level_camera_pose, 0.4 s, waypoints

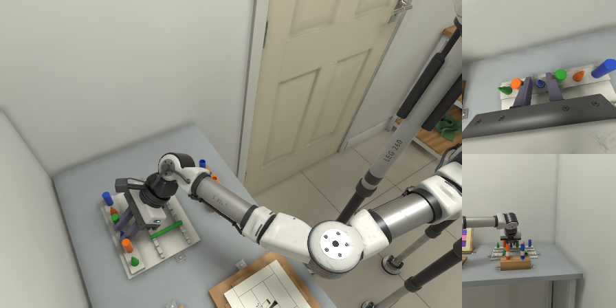R -234 696 329, -61 69 -39, -53 0 85, 28. Base. Camera 739, 3 76 65, 100 -5 0
R441674332439569461447500585028 B500500500

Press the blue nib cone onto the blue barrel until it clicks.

R441675332439569461447501585000
